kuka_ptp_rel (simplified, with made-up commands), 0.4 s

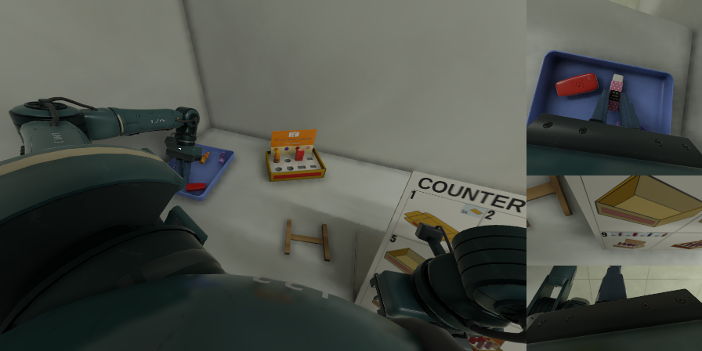R joints 98 28 -98 134 -88 82 -107, 269 -68 91, -1 0 -100, 54 -84 0, 0. L joints 89 93 -108 84 -82 102 -168, 231 568 24, -48 -18 -86, -36 93 1, 19. Torso joints 329. Base. Head 42 44. Camera 91 55 461, 54 48 -69, 67 -74 0

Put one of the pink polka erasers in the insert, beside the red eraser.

R: PTP_REL {A1 0.00, A2 -0.06, A3 0.00, A4 -0.08, A5 0.03, A6 0.01, A7 -0.03}
R: GRIP(0.3)
L: PTP_REL {A1 5.90, A2 0.22, A3 11.47, A4 14.28, A5 -2.91, A6 5.59, A7 21.06}
L: GRIP(8.5)
